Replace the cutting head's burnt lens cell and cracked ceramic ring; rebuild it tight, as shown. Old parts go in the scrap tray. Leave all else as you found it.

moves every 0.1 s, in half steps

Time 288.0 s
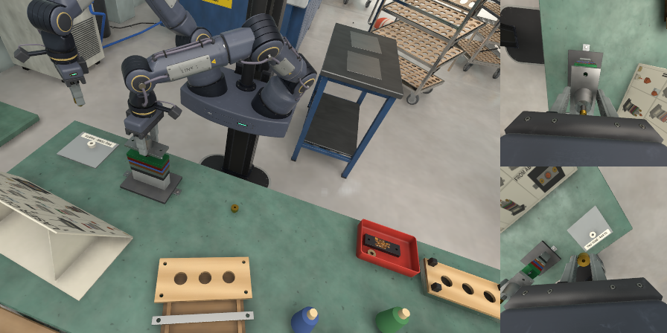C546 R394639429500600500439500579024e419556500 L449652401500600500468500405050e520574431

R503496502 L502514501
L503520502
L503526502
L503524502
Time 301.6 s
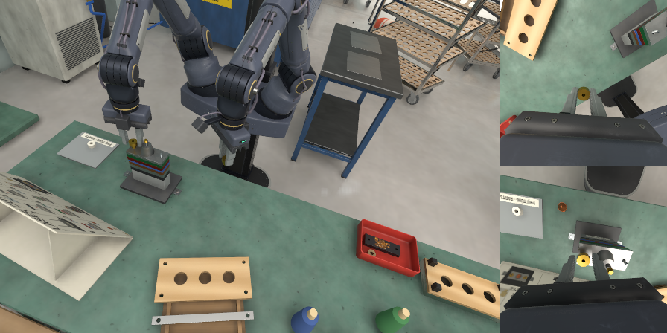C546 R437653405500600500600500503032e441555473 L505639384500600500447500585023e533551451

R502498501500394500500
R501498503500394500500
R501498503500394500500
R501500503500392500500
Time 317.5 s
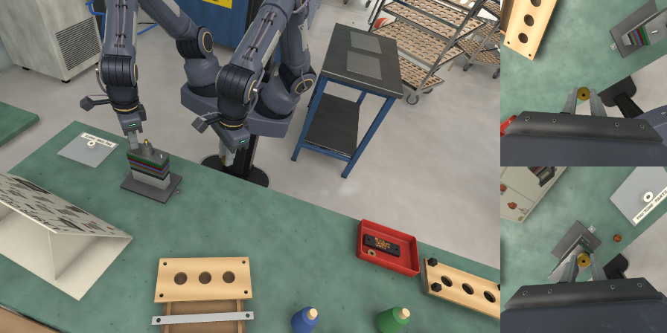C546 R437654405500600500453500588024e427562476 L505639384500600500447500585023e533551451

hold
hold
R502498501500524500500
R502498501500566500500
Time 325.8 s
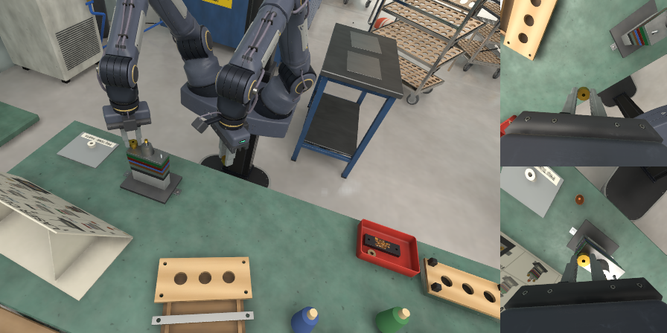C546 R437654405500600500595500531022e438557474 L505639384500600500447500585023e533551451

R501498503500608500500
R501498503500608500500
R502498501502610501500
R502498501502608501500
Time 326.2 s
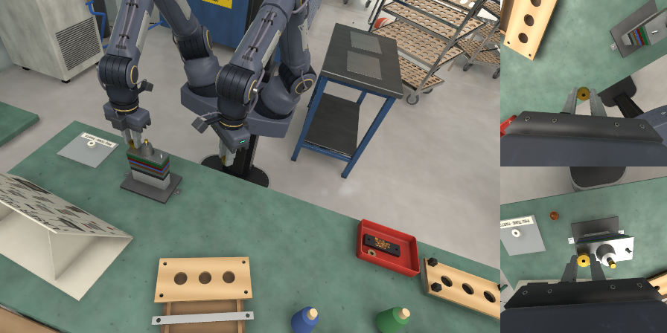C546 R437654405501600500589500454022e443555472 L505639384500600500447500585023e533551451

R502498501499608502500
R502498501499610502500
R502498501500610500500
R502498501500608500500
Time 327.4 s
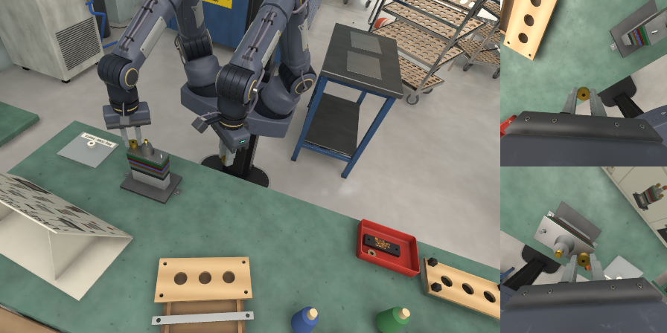C546 R437654405501600501404501473023e465555466 L505639384500600500447500585023e533551451

R502498501499612502500
R502498501499586502500
R502498501499544502500
R502498501500516500500
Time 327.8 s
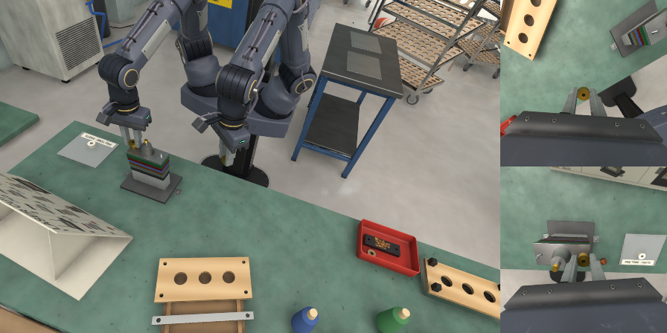C546 R437654405500600500402500520023e471556464 L505639384500600500447500585023e533551451

hold
hold
R502498501500502500515
hold
hold
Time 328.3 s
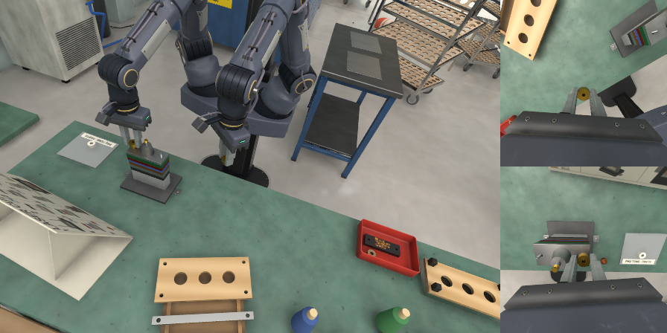C546 R437654405500600500402500521031e471556464 L505639384500600500447500585023e533551451

R501498503
hold
hold
R503488502 L490496505
R503468502500496500500 L468494513500498500500
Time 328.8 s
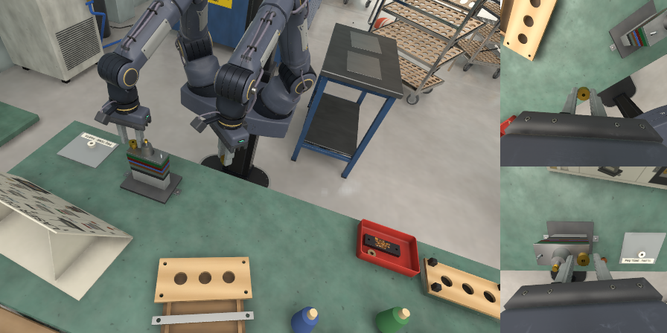C546 R437653405500600500402500522038e471556465 L503638384500600500447500585023e532551452

R492458509500476500500 L440494522500496500500
R470468522500446500500 L415492528500494500500
R451488534500418500500 L400494533500494500500
R440504541500400500500 L395496534500494500500
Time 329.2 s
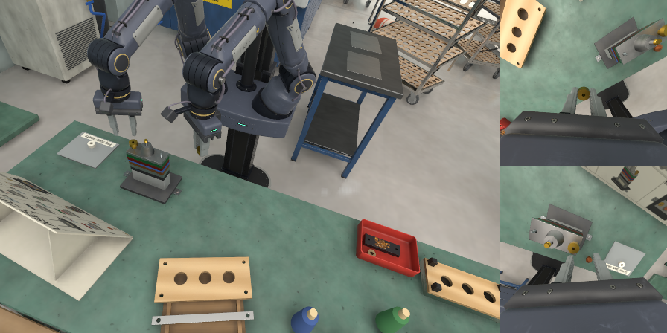C546 R430647410500600500403500478038e465552470 L485637390500600500443500582023e524554454

R438516544500394500500 L398500534500494500500
R435522545500390500500 L396506535499492502500
R439526542500392500500 L407516533499494502500
R439528542500392500500 L420528528500494500500
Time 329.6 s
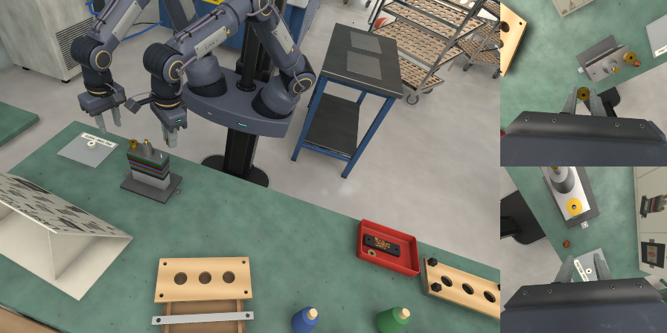C546 R416653419500600500449500414038e450551476 L464640396500600500440500580023e513561456

R442530542500392500500 L445536518
R443532540500392500500 L473538509499498502500
R444534541500392500500 L496526502
R444536541500390500500 L503510502
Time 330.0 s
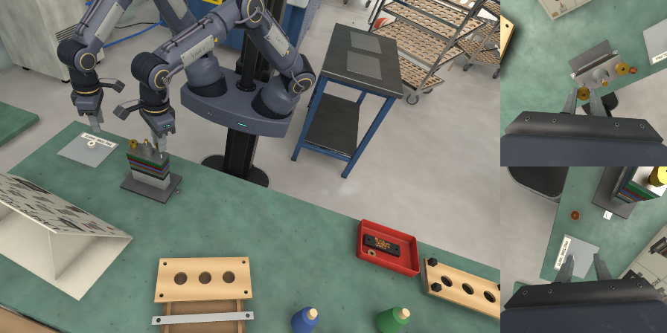C546 R403660427500600500525500403038e437553480 L458647398500600500438500579023e507567456

R446538539500392500500
R445542537500390500500
R451548534500392500500
R461554530499396502500
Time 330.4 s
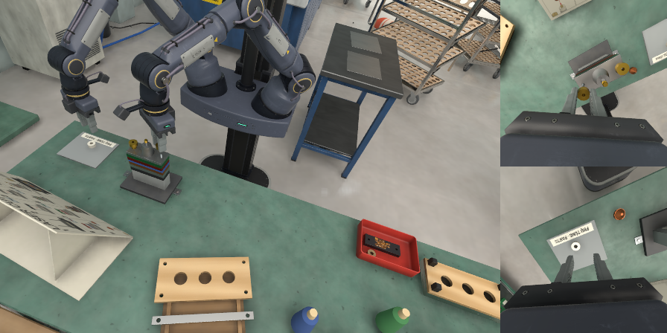C546 R392670434501600500586500449038e425558483 L458647398500600500438500579023e507567456

R473552521499416502500
R488544512500454500500
R499528502500484500500
R502512501
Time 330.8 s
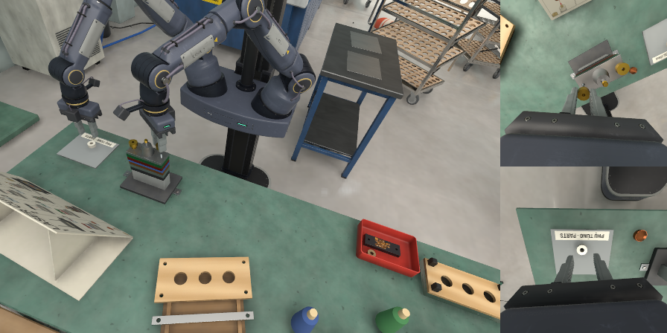C546 R389679436501600500598500478038e419563482 L458647398500600500438500579023e507567456

hold
hold
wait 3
L504500500
hold
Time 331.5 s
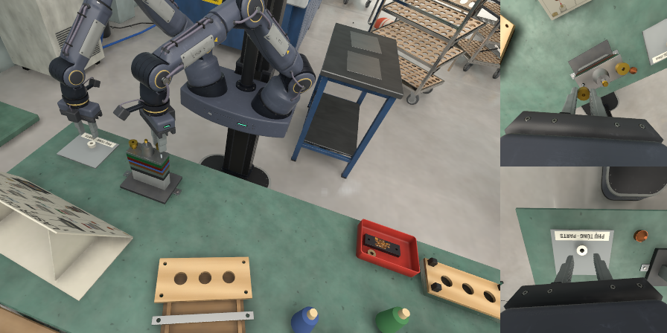C546 R389679436500600500598500478038e419563482 L458647398500600500438500579023e507567456

hold
hold
R500510504 L503506502500498500500
R497526505 L503514502
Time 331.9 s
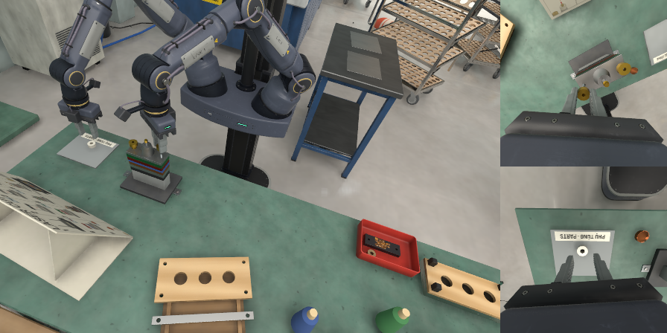C546 R389680437500600500598500478038e419564482 L458648398500600500438500578023e507567456

R498544503 L502518501
R501552503 L502518501
R502546501 L502516501
R502530501 L503516502
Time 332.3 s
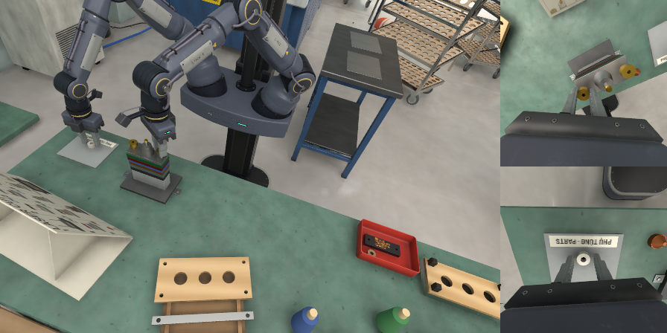C546 R388691437501600500598500478038e416570478 L458652398500600500438500578023e506568455

R502514501
L503502502
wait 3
R503498502500500500462
hold
hold
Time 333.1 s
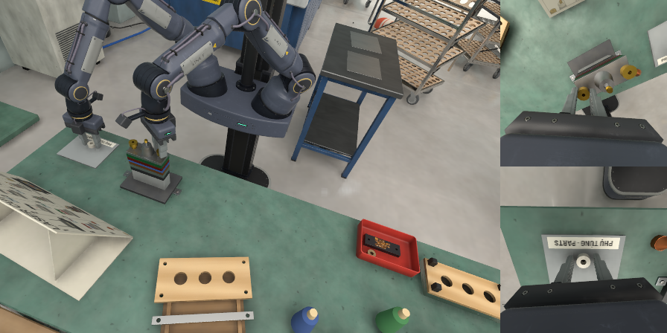C546 R388692437500600500598500478038e415571477 L458653398500600500438500578023e506568455

R502496501
hold
hold
R502496501 L503502502500508500500
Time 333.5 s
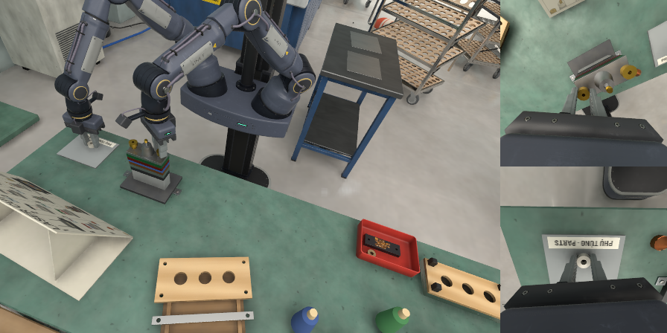C546 R388692437501600500598500478025e415571477 L458653398500600500438500578023e506568455

R502484501 L503502502500546500500
R503468499500498500500 L503502502500586500500
R507438497499484502500 L503502502500608500500
R513412494500468500500 L503502502501612498500
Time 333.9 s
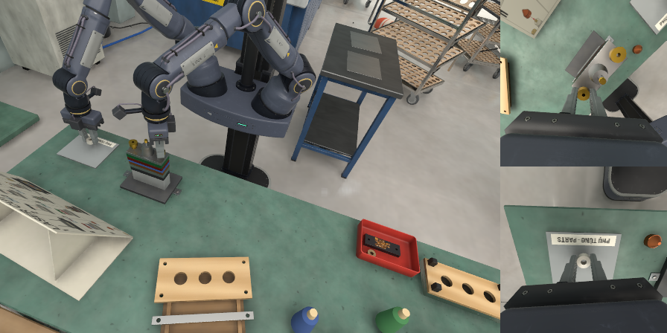C546 R389685437500600500598500483025e417567480 L458653398500600500484500599023e509567452

R517394492500460500500 L505502503500612500500
R518386490500456500500 L505502503500614500500
R520386491500456500500 L503502502500614500500
R520388491500456500500 L504502500501614498500
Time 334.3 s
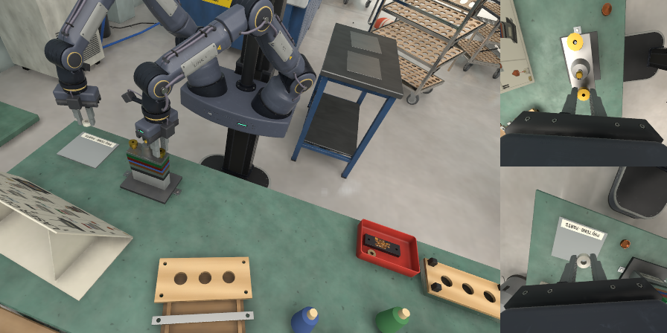C546 R392662435500600500599500513025e423557490 L458653398500600500561500579023e513566447

R520392491502458501500 L504502500501612498500
R517396492502460501500 L504502500500612500500
R516422493501468498500 L504502500500612500500
R512450496501480498500 L504502500500614500500
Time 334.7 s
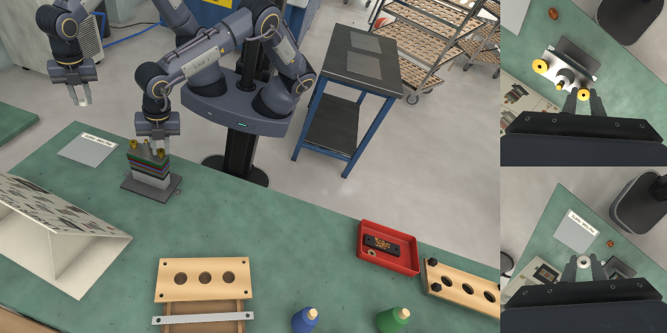C546 R395641433500600500591500541025e427551497 L458653398500600500599500510023e517566442

R507476497500490500500 L504502500500614500500
L504502500500612500500
L503502499500612500500
L503502499500612500500
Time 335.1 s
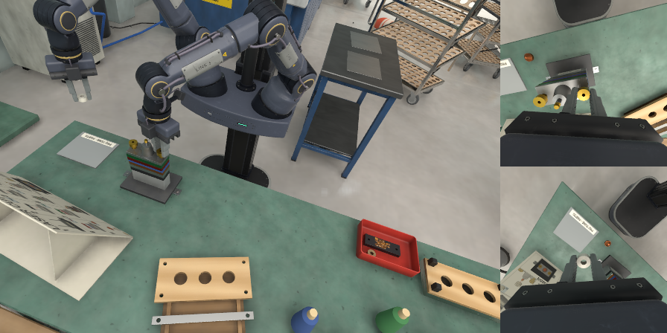C546 R396639432500600500589500545025e427551498 L458653398500600500575500434023e521567437

L503502499500612500500
L503502499500614500500
L503502499500610500500
L502502501500614500500
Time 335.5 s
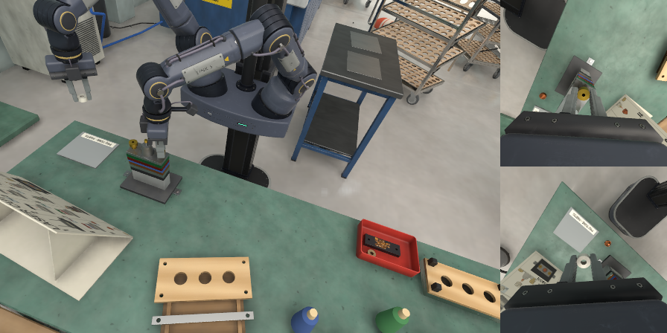C546 R396639432500600500589500545025e427551498 L459653398500600500504500400023e525569432

L502502501500612500500
L502502501500614500500
R503498502 L502502501500614500500
L502502501500614500500
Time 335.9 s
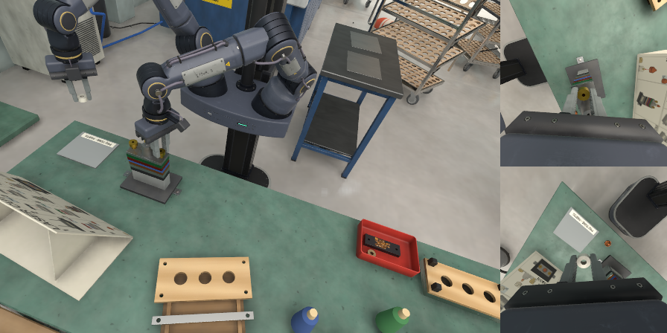C546 R396639432500600500589500545025e427551498 L458653398500600500429500429023e528571428

L502502501500610500500
L502502501500612500500
L502500501500612500500
L502500501500612500500
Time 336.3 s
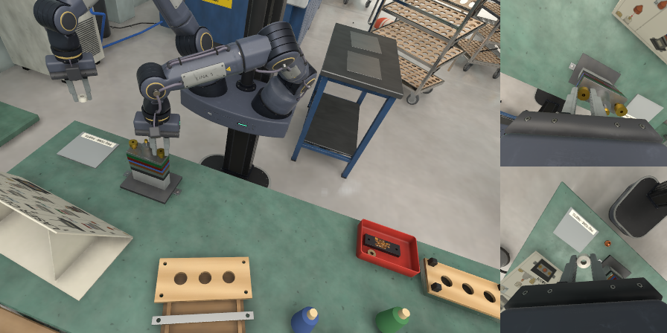C546 R396639432500600500589500545025e427551498 L458653398500600500400500502023e530575424

L502500504500612500500
L502500504500614500500
L502500504500612500500
L503500502500606500500
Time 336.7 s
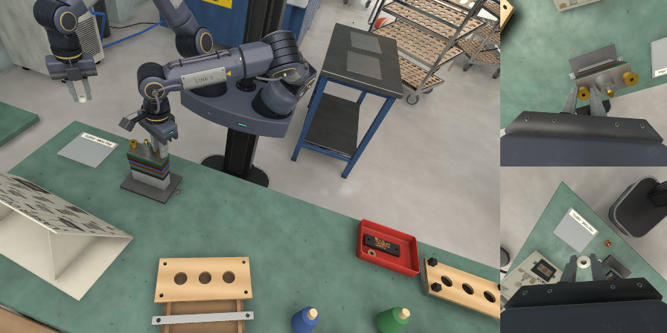C546 R396639432500600500589500545025e427551498 L458653398500600500433500574023e532578421

L503500502500568500500
hold
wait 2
L503500502500500500510
hold
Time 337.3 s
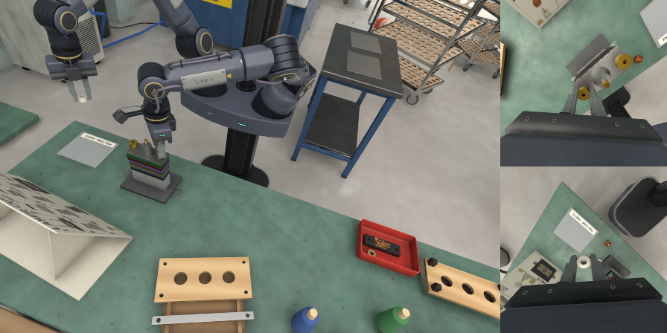C546 R396639432500600500589500545025e427551498 L458653398500600500458500591023e532579419

hold
hold
hold
hold
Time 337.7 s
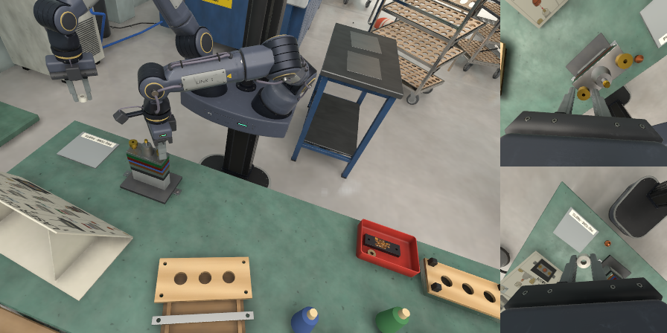C546 R396639432500600500589500545025e427551498 L458653398500600500458500591033e532579419

L502498501500476500500
L502498501500434500500
L502496501500404500500
L503496502500394500500
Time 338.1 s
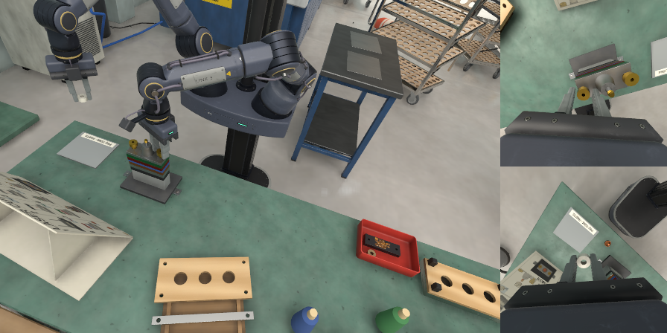C546 R396639432500600500589500545025e427551498 L458653398500600500420500560033e531577421

L503498502500392500500
L504500500500390500500
L502498501499390502500e494490510
L502498501500392500500
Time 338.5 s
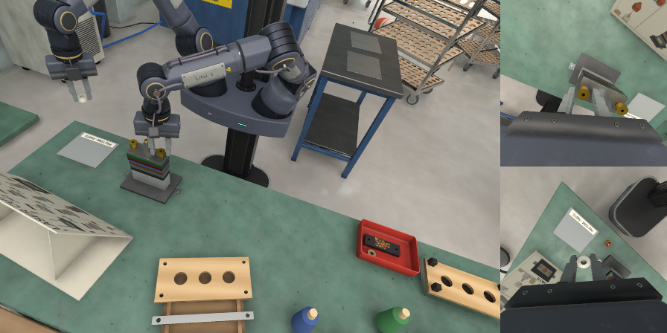C546 R396639432500600500589500545025e427551498 L458653398500600500401500485033e530574424

L503498502500392500500
L502498501500394500500
L503498502500392500500
L503498502500392500500
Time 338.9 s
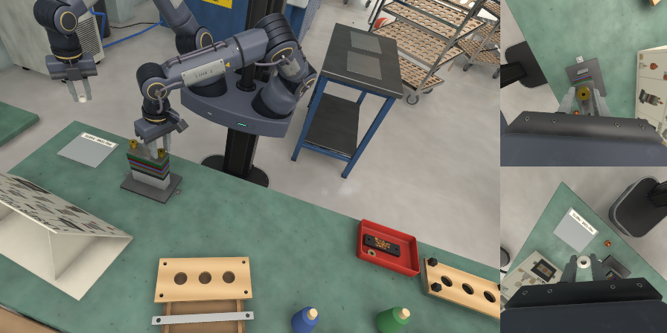C546 R396639432500600500589500545025e427551498 L458653398500600500441500419033e527571428

L503498502500392500500
L502498501500392500500
L502498501500394500500
L503498499500394500500
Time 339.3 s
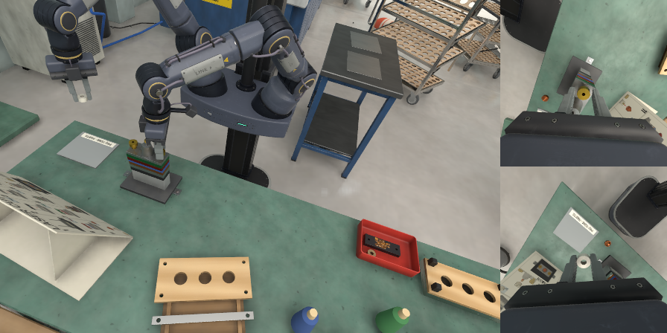C546 R396639432500600500589500545025e427551498 L458653398500600500516500401033e525569432

L503498502500394500500
L503498502500392500500
L503500502500390500500
L502500501500394500500
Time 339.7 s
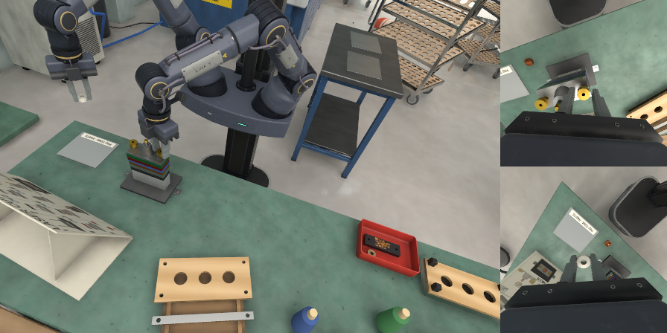C546 R396639432500600500589500545025e427551498 L458653398500600500582500442033e521567437

L502500501500394500500
L502498501500392500500
L503498502500392500500
L503498502500394500500
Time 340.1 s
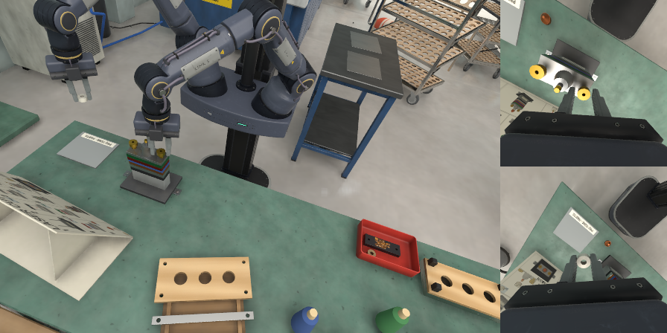C546 R396639432500600500589500545025e427551498 L458653398500600500599500517033e517566442

L504498500500392500500
L502498501500394500500
L502498501500394500500
L502498501500392500500
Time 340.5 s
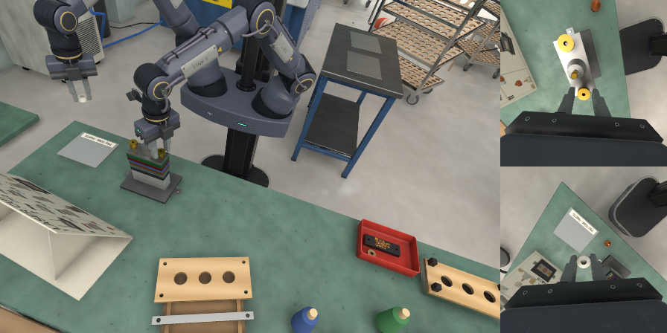C546 R396639432500600500589500545025e427551498 L458653398500600501558499581033e514566446

L503498502500414500500
L503498502500456500500
hold
hold
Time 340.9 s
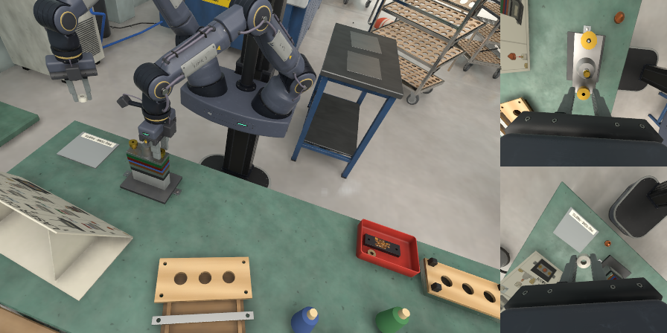C546 R396639432500600500589500545025e427551498 L458653398500600501532499595033e512566449

L502500501500502500468
hold
hold
hold
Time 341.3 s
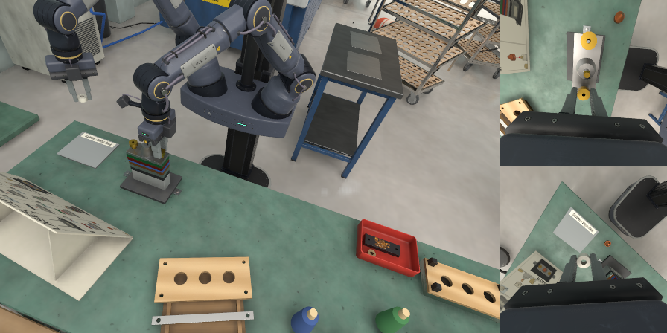C546 R396639432500600500589500545025e427551498 L458653398500600501532499595023e511567448

hold
hold
L504498500499508502500
L504498500499544502500
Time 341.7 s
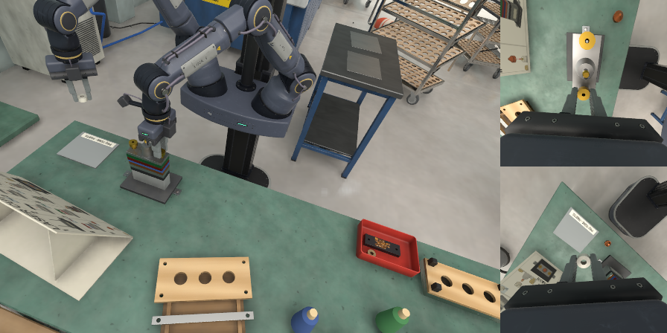C546 R396639432500600500589500545025e427551498 L458653398500600500538500593023e512566448

L504498500500584500500
L504498500498608499500
L504498500500610500500
L504498500500610500500
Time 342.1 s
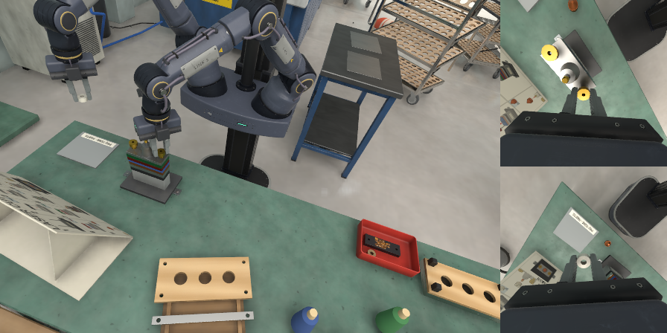C546 R396639432500600500589500545025e427551498 L458653398500600500591500541023e515566444

L504498500500612500500
L503498499500610500500
L502498501500610500500
L502498501500610500500
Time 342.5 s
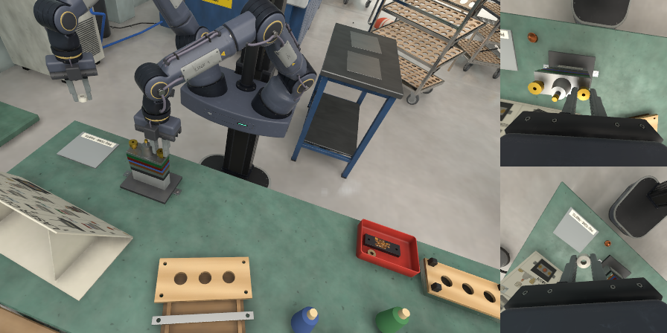C546 R396639432500600500589500545025e427551498 L458653398500600500593500462023e519567439

L502498501500610500500
L502498501500610500500
L502498501502610501500
L502498501502610501500
